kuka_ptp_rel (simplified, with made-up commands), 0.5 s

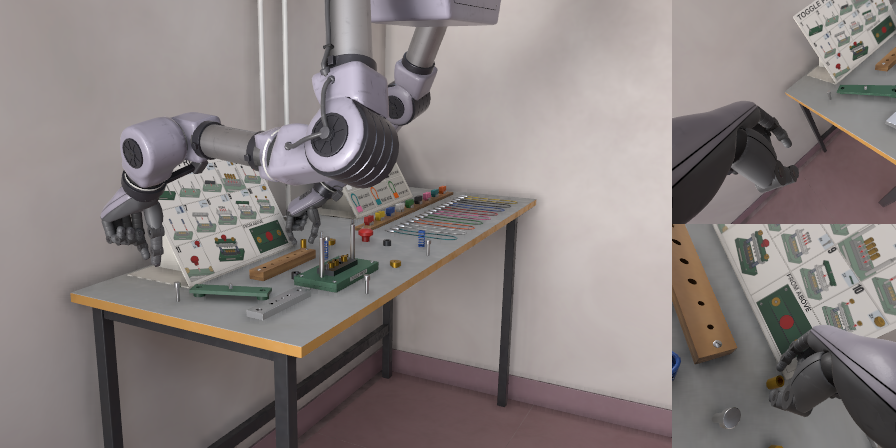R joints 22 19 42 52 -37 -70, 519 -425 26, 9 -15 -99, 87 49 0, 15, tips 15 25 124, 22 68 125, 5 43 74, -11 40 66, -27 38 59. L joints -23 22 119 31 -57 -4, 354 300 181, -4 -14 -99, -97 26 0, 15, tips 15 -25 124, 22 -67 126, 5 -44 74, -11 -40 66, -27 -38 59. Torso joints 674. Base. Camera -474 1121 496, 49 -84 -23, -87 -50 0

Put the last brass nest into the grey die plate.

R: PTP_REL {A1 -0.20, A2 0.06, A3 0.27, A4 0.01, A5 -0.05, A6 0.10}
R: GRIP(4.5)
R: SET_thumb({thumb_x 0.1, thumb_y 9.8, thumb_z -1.4})
R: SET_index({index_x -1.0, index_y -8.2, index_z -1.4})
R: SET_middle({middle_x 0.0, middle_y 0.0, middle_z -1.6})
R: SET_ring({ring_x 0.0, ring_y 0.0, ring_z -1.5})
R: SET_little({little_x 0.0, little_y 0.0, little_z -1.0})
